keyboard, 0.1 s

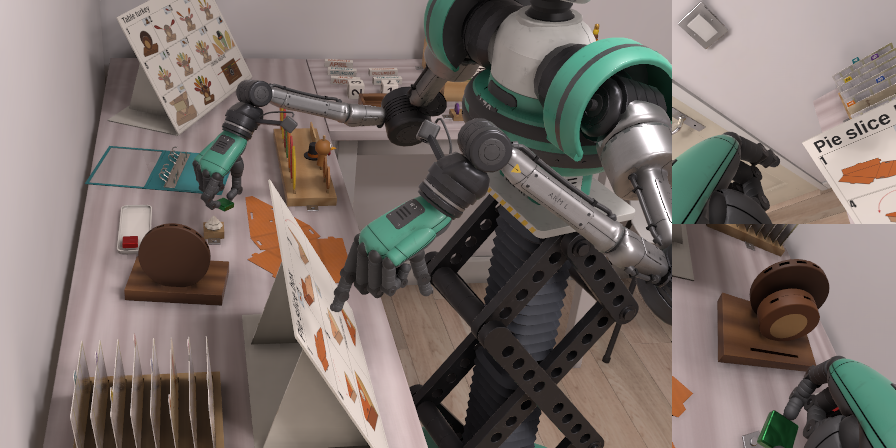R -168 898 1625, -2 100 1, -58 -1 -82, 14, tips 17 25 106, 18 65 108, 6 45 64, -10 42 57, -21 41 53. L 92 655 979, 0 100 0, 93 0 37, 72, tips 15 12 123, 16 -105 124, 6 -43 75, -10 -40 66, -21 -39 60. Base. Camera 978, 3 50 87, 100 -5 0

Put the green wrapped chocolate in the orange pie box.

R> d11 s1 q4 x14 L> x1
